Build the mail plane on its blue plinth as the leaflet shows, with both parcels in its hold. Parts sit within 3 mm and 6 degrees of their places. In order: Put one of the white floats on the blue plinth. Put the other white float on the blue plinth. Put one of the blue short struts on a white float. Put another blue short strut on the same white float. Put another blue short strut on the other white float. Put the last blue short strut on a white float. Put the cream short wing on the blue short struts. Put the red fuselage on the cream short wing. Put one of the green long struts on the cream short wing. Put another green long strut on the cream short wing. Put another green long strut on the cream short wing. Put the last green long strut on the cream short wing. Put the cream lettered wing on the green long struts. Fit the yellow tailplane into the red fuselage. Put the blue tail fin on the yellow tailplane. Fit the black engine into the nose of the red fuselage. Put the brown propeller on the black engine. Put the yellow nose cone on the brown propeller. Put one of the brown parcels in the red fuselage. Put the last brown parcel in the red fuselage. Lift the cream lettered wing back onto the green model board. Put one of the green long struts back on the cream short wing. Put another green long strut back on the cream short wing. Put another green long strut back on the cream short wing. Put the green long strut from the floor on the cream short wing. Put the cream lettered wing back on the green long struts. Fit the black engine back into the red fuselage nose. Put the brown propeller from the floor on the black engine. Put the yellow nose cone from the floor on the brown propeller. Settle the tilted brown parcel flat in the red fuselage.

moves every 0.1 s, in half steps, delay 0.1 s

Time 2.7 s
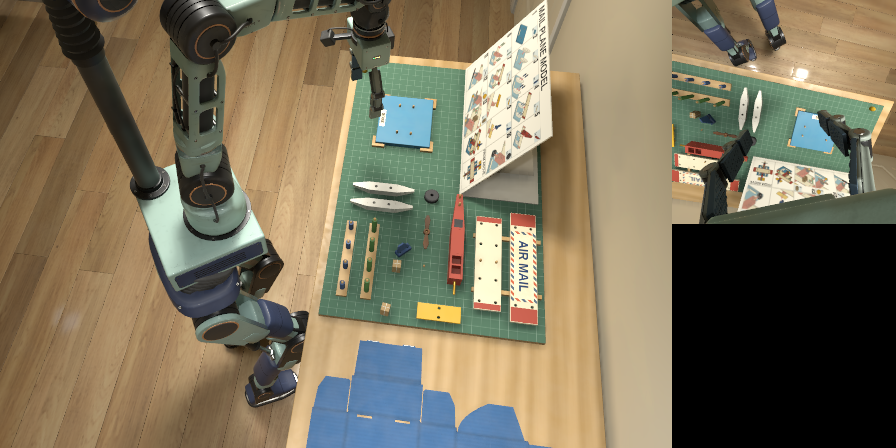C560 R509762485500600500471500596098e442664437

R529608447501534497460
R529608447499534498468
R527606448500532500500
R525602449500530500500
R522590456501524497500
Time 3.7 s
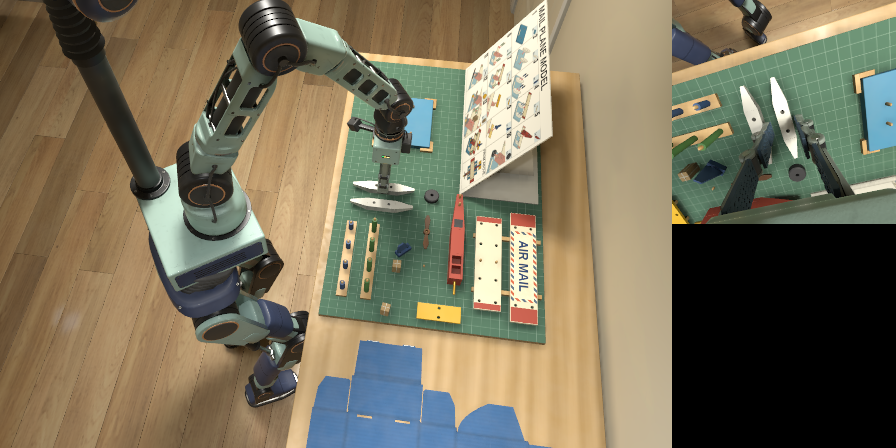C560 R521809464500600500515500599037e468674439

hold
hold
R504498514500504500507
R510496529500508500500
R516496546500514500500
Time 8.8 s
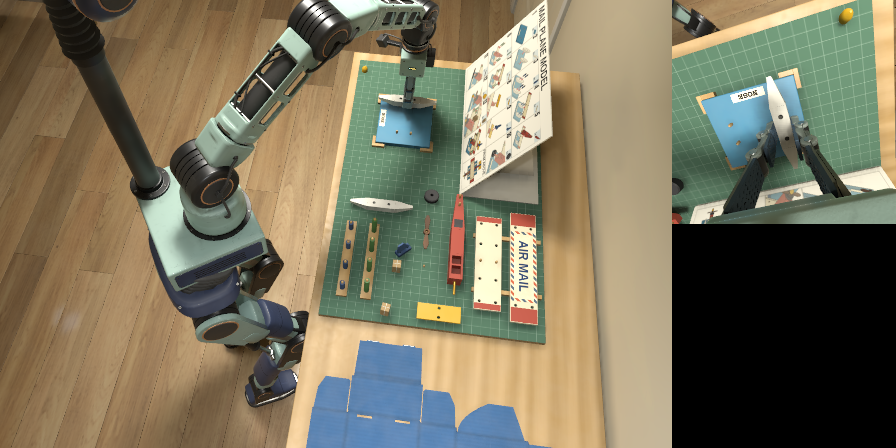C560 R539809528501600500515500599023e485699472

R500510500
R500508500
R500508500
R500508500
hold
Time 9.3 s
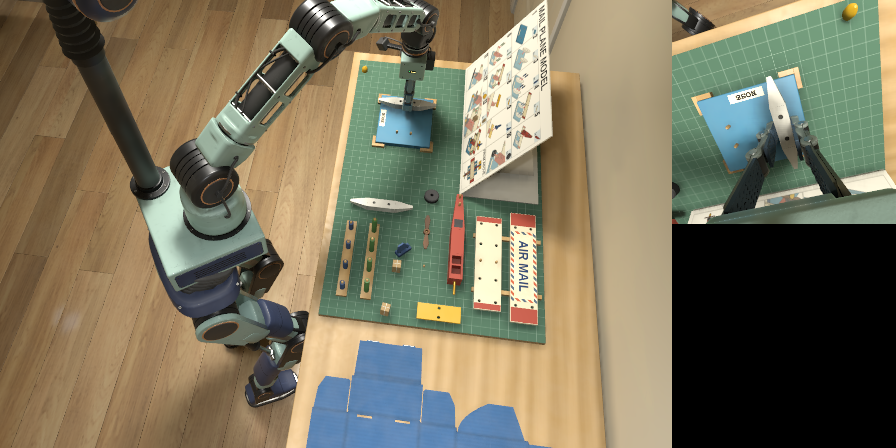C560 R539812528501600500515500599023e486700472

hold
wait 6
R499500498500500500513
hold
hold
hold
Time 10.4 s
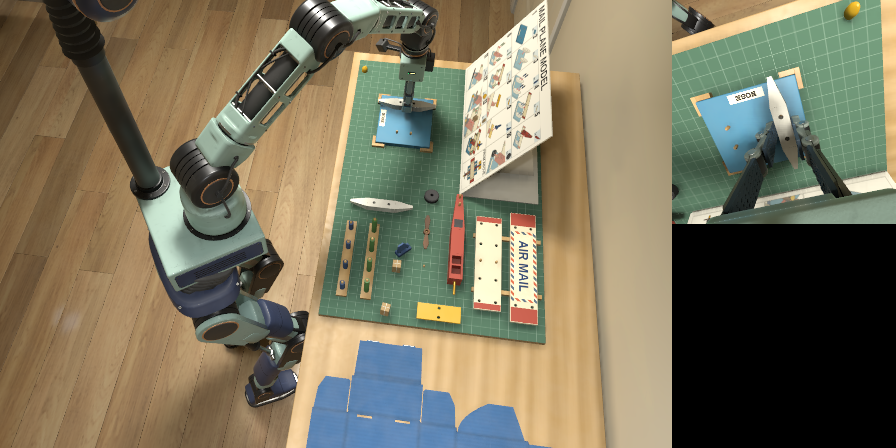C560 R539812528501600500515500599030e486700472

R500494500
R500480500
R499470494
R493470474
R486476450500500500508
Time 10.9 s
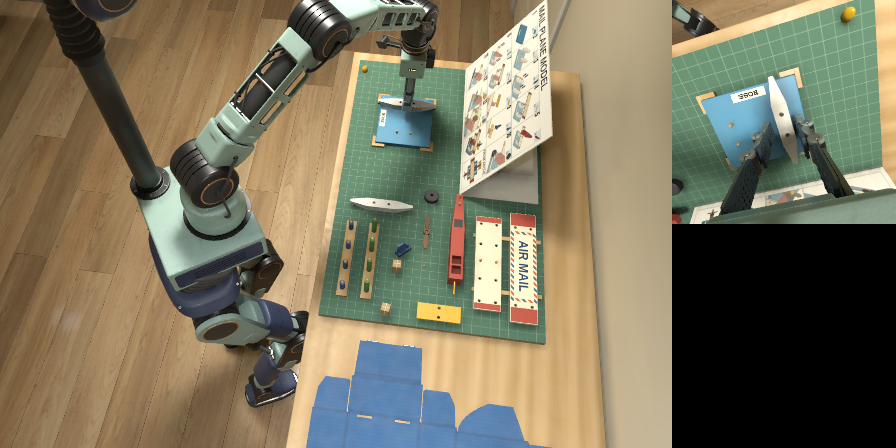C560 R539809527501600500515500599036e485698471

R479480424
R473486402
R471490391
R471494387
R470496389
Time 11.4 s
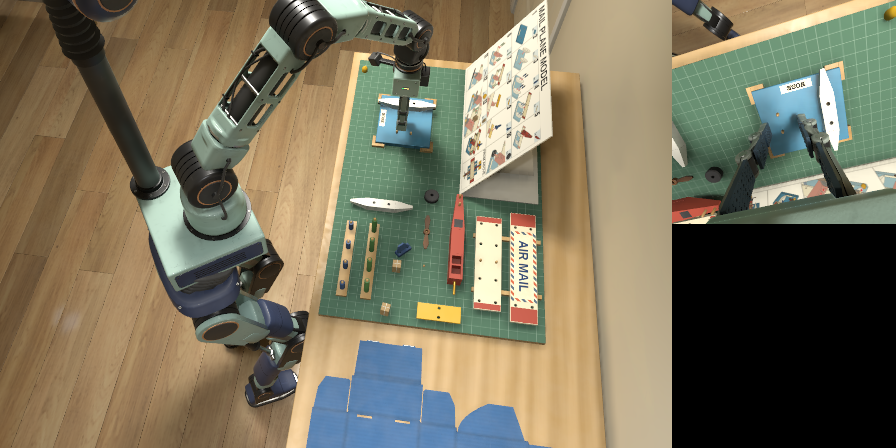C560 R533804505501600501515499599044e478684458

R470498389
R472500388
R473502390
R470504389
R472506396
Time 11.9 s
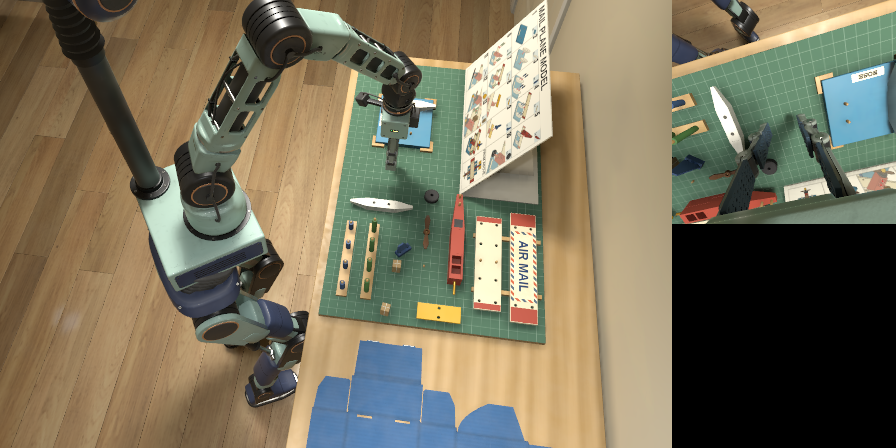C560 R525804474501600501515499599044e468674443

R477512409
R481518427
R488522458
R496520481
R500512493
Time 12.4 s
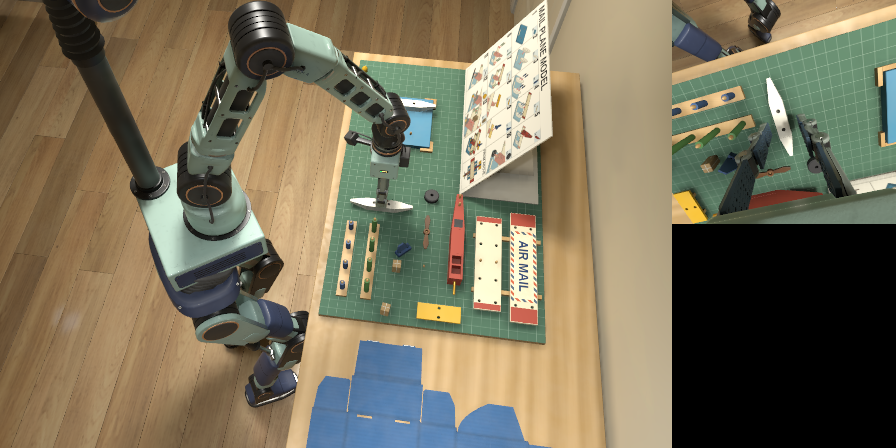C560 R519808452501600501515499599044e465672435

hold
hold
hold
R499518503
R499534503
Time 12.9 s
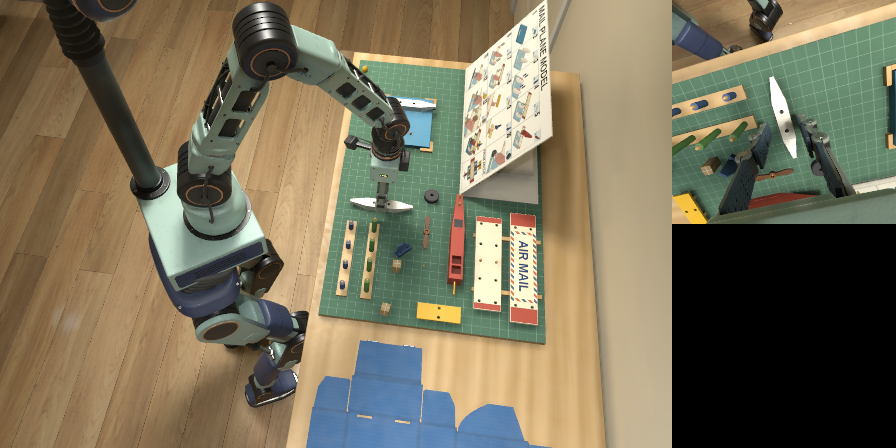C560 R519809452501600500515500599044e465672435

R499536503
R500524500500500500475
R500512500
hold
hold
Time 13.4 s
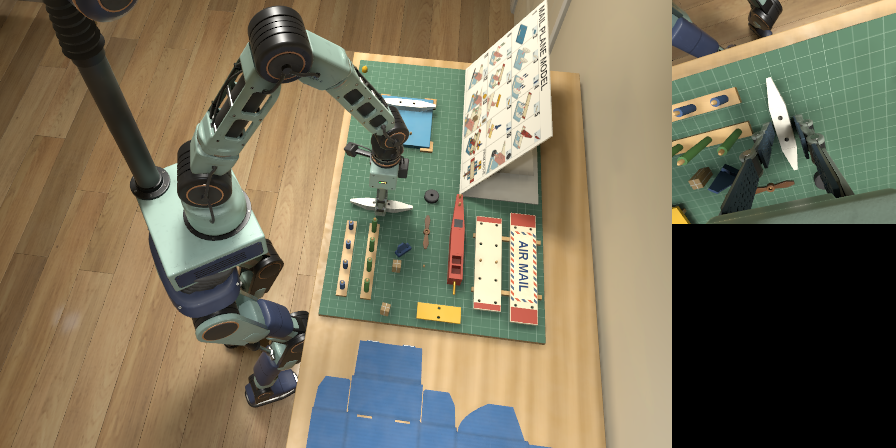C560 R519816452500600500515500599024e471675436

hold
R500500500500500500493
R500498500
R501486502
R502474508
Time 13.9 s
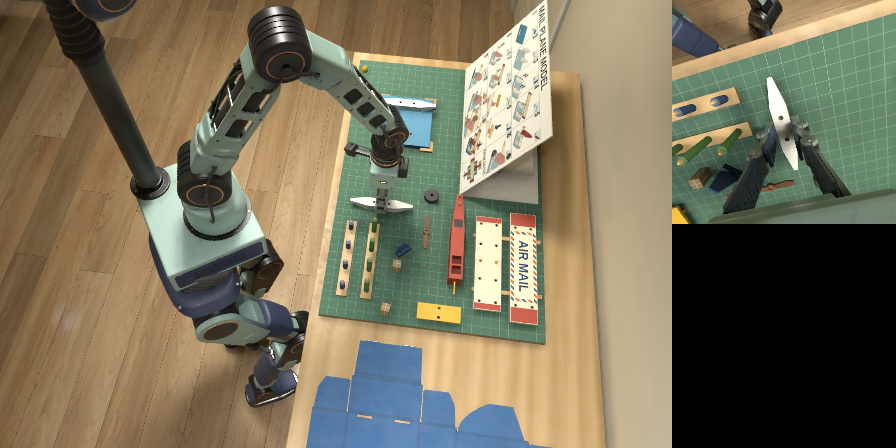C560 R519816452500600500515500599023e470675436

R510472532
R517474560
R526482585
R532486602
R534488610e527522540
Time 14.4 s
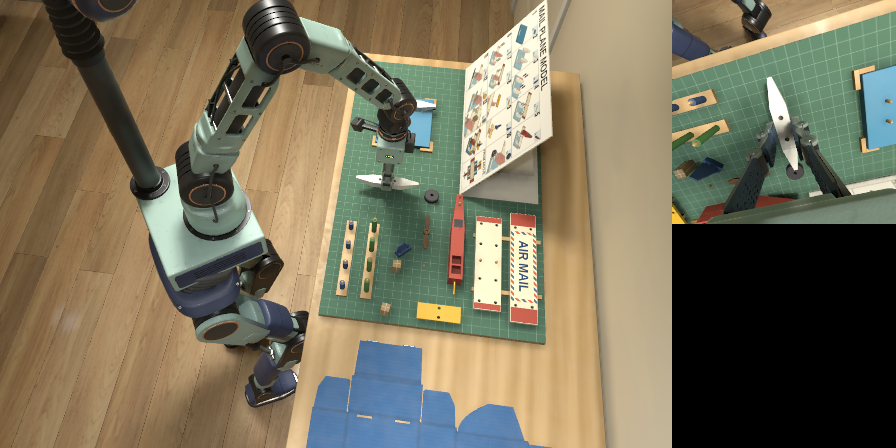C560 R525809470500600499515500599023e470676443

R534488610e529526541
R534490610e527528544
R533492609
R528496593
R522500575
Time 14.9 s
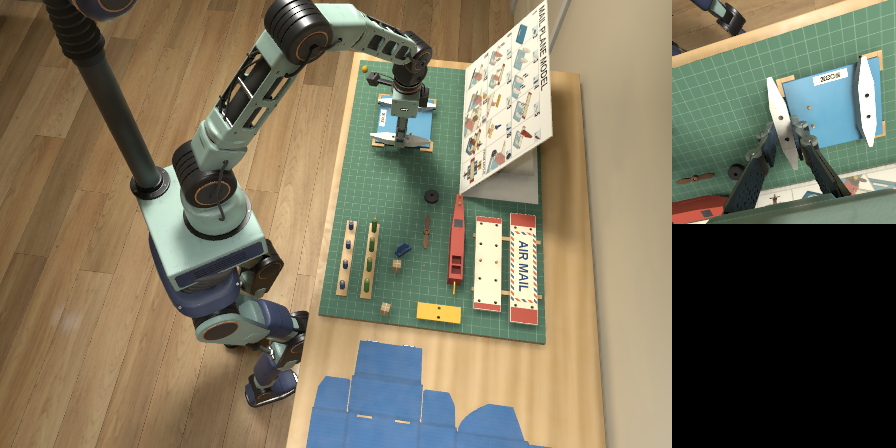C560 R534806499500600499515501599023e478684456

R515510547
R508518521
R503514505
hold
hold
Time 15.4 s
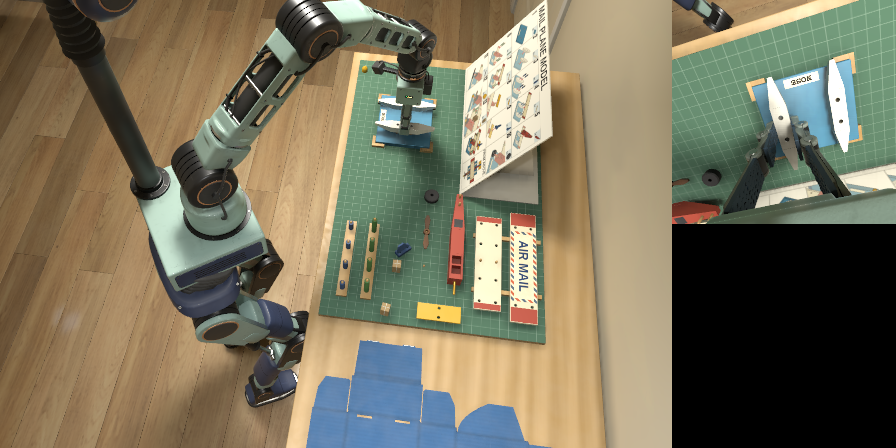C560 R536809506501600500515500599023e481688460

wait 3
R500502500
R500506500
R500510500
R499510498
R500510500
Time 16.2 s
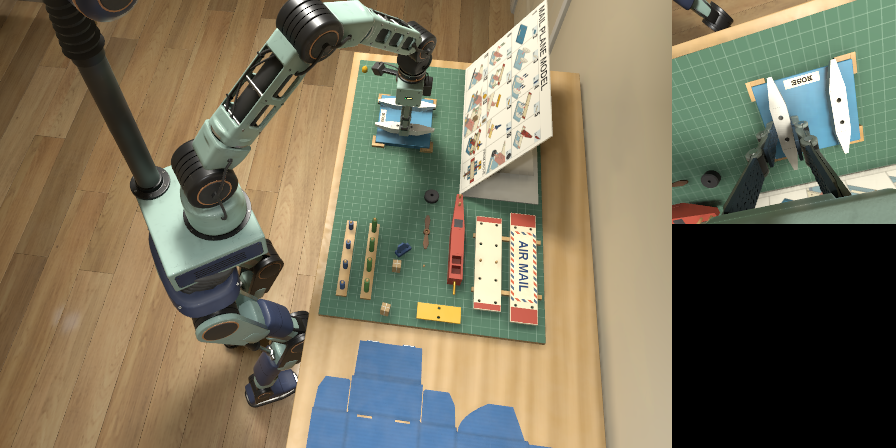C560 R536810506501600500515500599023e481689461

R500510500
R500510500
hold
hold
hold
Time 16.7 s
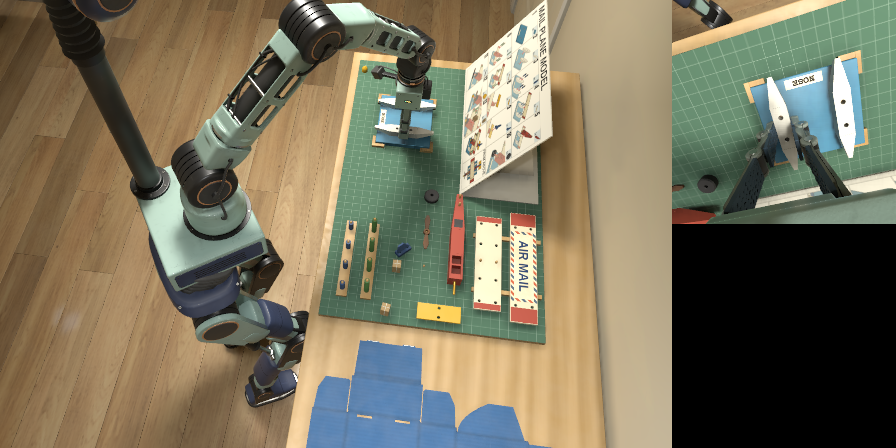C560 R536813506501600500515500599023e482689461

R500500500500500500513
hold
hold
hold
R500490500
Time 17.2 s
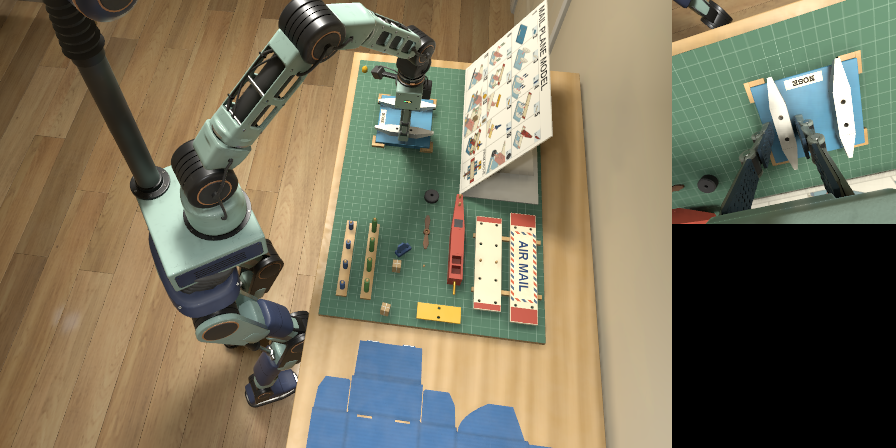C560 R536812506501600500515500599036e482689461

R500474500
R493464485500500500496
R482466462
R468472433501500502500
R456476405501500506500
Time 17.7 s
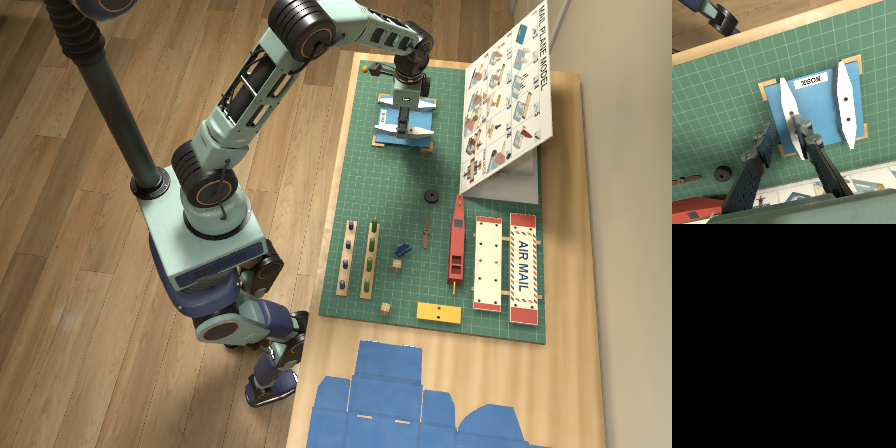C560 R533805500501600500515500599032e478685457

R450480390500500507500
R448484384500500507500
R446488383500500507500
R446490383500500507500
R444492384500500507500
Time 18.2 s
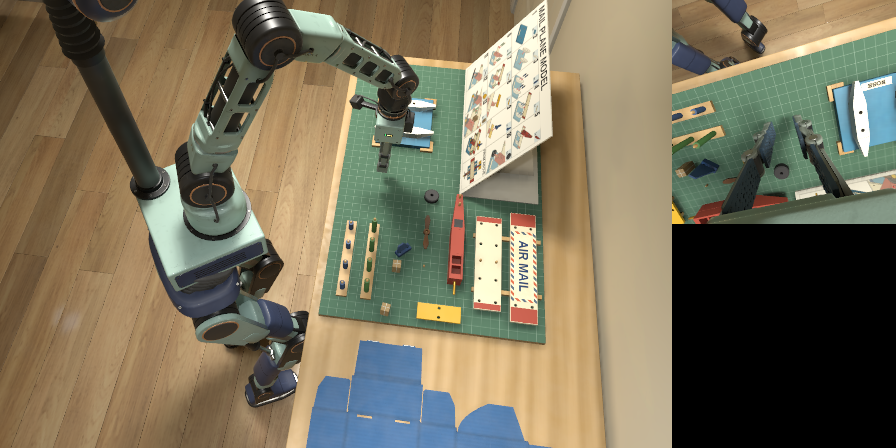C560 R519801469495600501515499599032e466673442

R445494386501500509500
R448498391498500508500
R452504398499500505500
R462512422499500505500
R475520455
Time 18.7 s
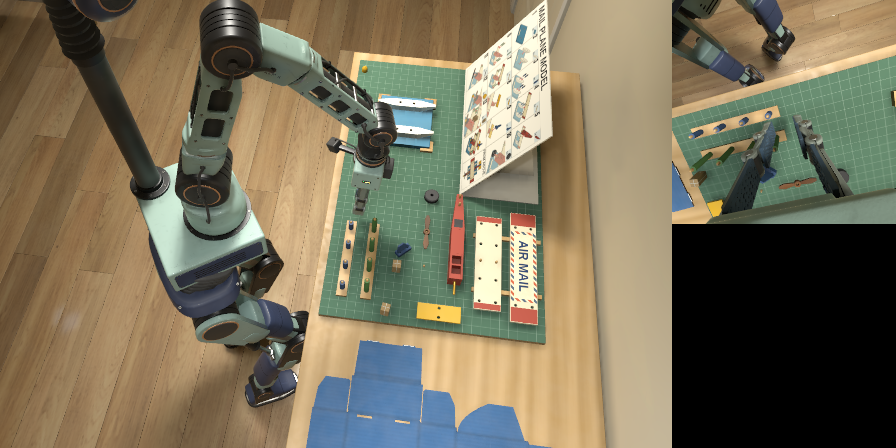C560 R504800440490599503515499599032e453667431

R489520481
R497510495
R499502498
hold
hold
R498524501
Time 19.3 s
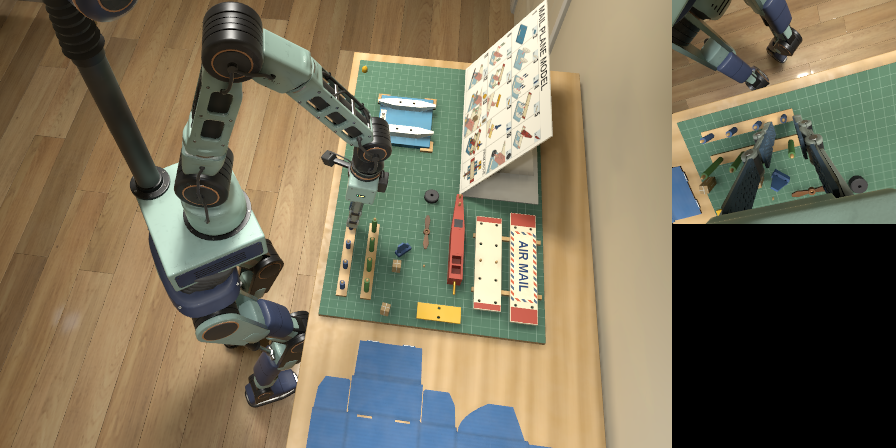C560 R502804436489599502515500599032e454667430

R496546500
R497546499
R497532499499500498476
R498516501
hold
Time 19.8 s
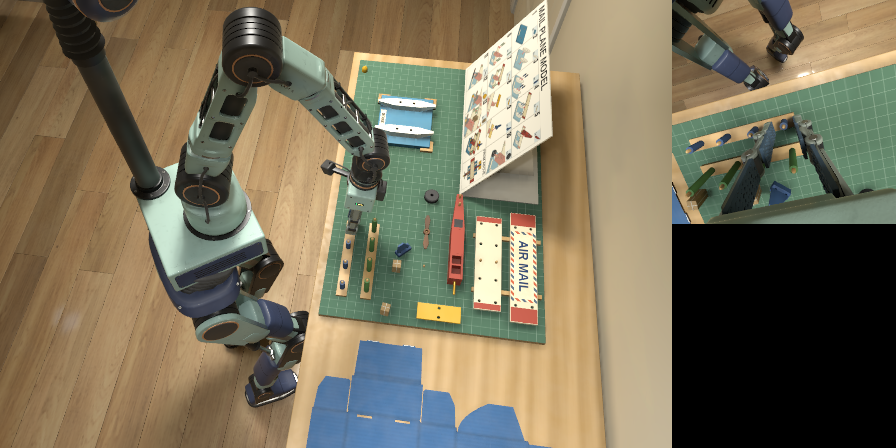C560 R501812436489599501515500599032e461670430

R500500500
hold
hold
R500498500500500500496
R500484500
R503470505
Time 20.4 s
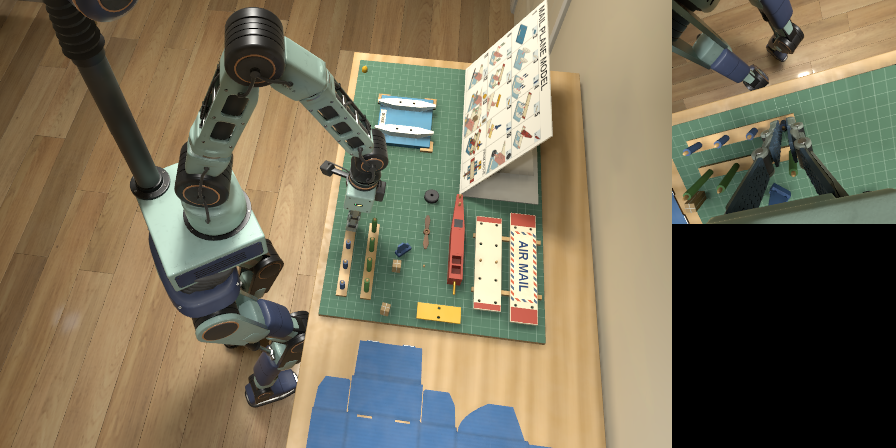C560 R501813436489599501515500599011e461670430

R512464528
R523466554
R539470579
R549474599
R549480608e538516524
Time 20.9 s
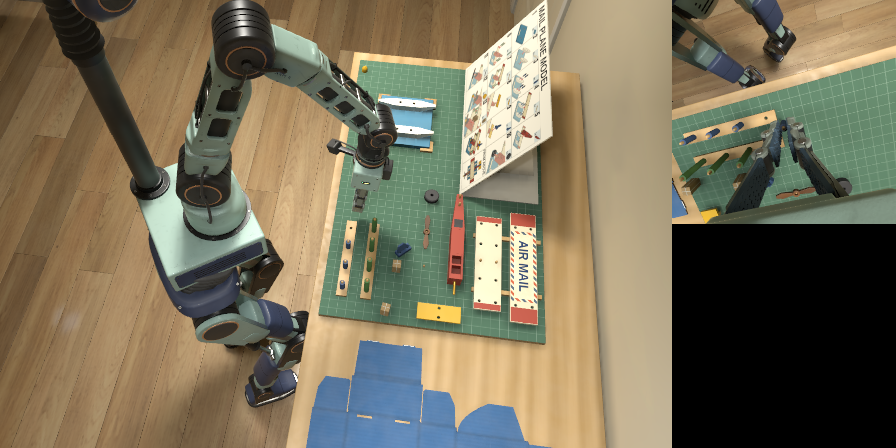C560 R506804447489599501515501599011e458669433

R552484613e543522528
R552488609
R552488613
R551490612
R552492609
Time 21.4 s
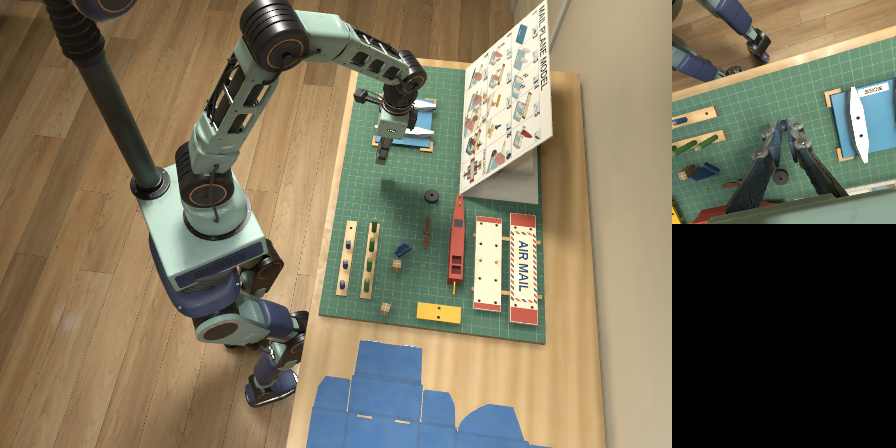C560 R521799478489599500515501599011e470675443

R552496609
R552498609
R554500612
R553504611
R547510600503500498500
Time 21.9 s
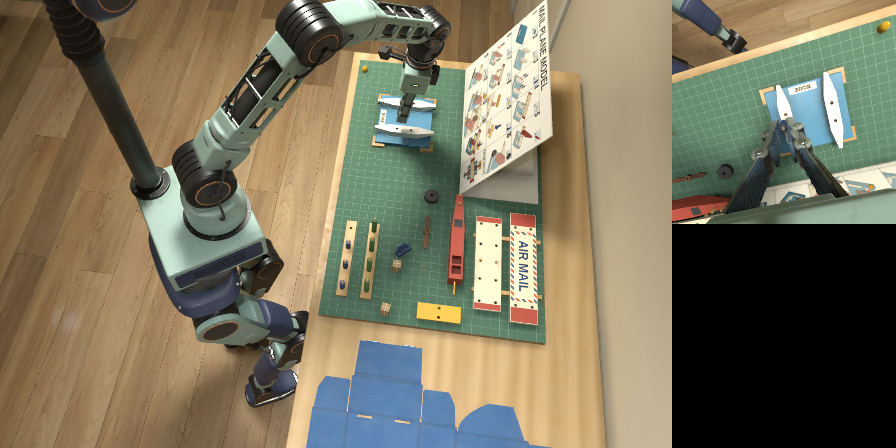C560 R537798511489599500515501599011e485693463

R541516583
R527522552
R516526526502500499500
R507518508
hold
